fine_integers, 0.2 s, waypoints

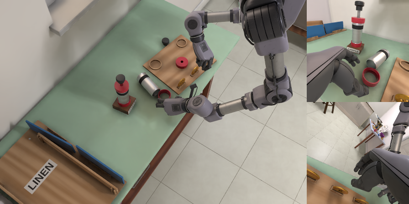R 151 -47 111, 11 11 -99, -70 71 0, 20, tips 15 29 125, 22 64 125, 5 64 125, -11 40 66, -27 38 60. L 306 127 59, 17 -62 -77, -97 -26 0, 70, tips 15 -4 125, 24 -90 126, 5 -90 125, -11 -40 66, -27 -38 60. Base. Camera 325 937 1419, 3 -50 -86, -100 -6 -1
15100,-4652,11142,-11368,27695,942,1997,1526,2935,12454,2201,6435,12528,500,6428,12539,-1133,4038,6612,-2705,3769,5995,30637,12688,5861,20771,-15893,7551,7021,1511,-442,12459,2440,-8972,12556,500,-8953,12508,-1131,-4020,6605,-2706,-3771,5951,0,0,0

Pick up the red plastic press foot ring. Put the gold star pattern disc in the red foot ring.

15112,-4508,11144,-11359,27688,966,2056,1526,2875,12461,2199,6430,12554,500,6358,12494,-1128,4026,6640,-2707,3768,6003,30664,12819,5851,20786,-15903,7540,7045,1518,-419,12456,2393,-8972,12558,500,-8938,12518,-1133,-4019,6635,-2707,-3769,5980,942,-2994,447
